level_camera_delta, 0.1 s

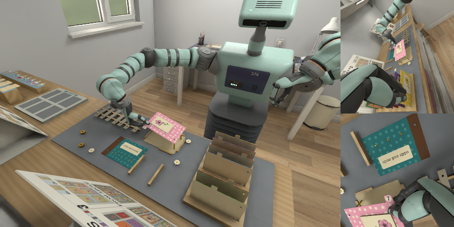R -88 430 521, 93 35 -13, -33 94 12, 0, tips 14 35 103, 17 42 105, 4 41 105. L 365 293 479, 0 100 0, 100 0 6, 0, tips 12 -34 104, 18 -42 105, 4 -41 105. Base. Camera 1345, 1 58 81, 100 -2 0

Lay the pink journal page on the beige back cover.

R500508500495498502501t502530483i498478486m501488493 Lt501496499i500503499m500501500 B500500500
